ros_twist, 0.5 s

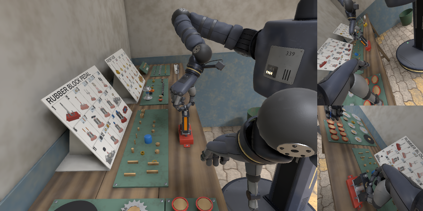R 442 -100 121, 0 0 -100, 95 30 0, 6, tips 18 31 106, 18 59 107, 6 44 74, -10 40 66, -21 39 59. L 497 265 140, 1 0 -100, 11 99 0, 96, tips 15 12 123, 21 -106 124, 4 -106 125, -13 -107 122, -28 -104 102. Base. Camera 708 494 447, -24 -87 -42, -95 30 -7

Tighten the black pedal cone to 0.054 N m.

right_twist: {linear: {x: -0.002, y: -0.001, z: -0.001}, angular: {x: 0.00, y: 0.01, z: -0.64}}
right_gripper: {position: 0.000}
right_thumb: {thumb_x: 0.002, thumb_y: 0.020, thumb_z: -0.009}
right_index: {index_x: 0.005, index_y: -0.023, index_z: -0.011}
right_middle: {middle_x: 0.000, middle_y: 0.000, middle_z: -0.007}
right_ring: {ring_x: 0.000, ring_y: 0.000, ring_z: -0.010}
right_little: {little_x: 0.001, little_y: 0.000, little_z: -0.007}
left_twist: {linear: {x: 0.000, y: 0.000, z: 0.000}, angular: {x: 0.00, y: 0.00, z: 0.00}}
left_gripper: {position: 0.096}
left_thumb: {thumb_x: 0.000, thumb_y: 0.000, thumb_z: 0.000}
left_index: {index_x: 0.000, index_y: 0.000, index_z: 0.000}
left_middle: {middle_x: 0.000, middle_y: 0.000, middle_z: 0.000}
left_ring: {ring_x: 0.000, ring_y: 0.000, ring_z: 0.000}
left_little: {little_x: 0.000, little_y: 0.000, little_z: 0.000}
cmd_vel: {linear: {x: 0.000, y: 0.000}, angular: {z: 0.000}}
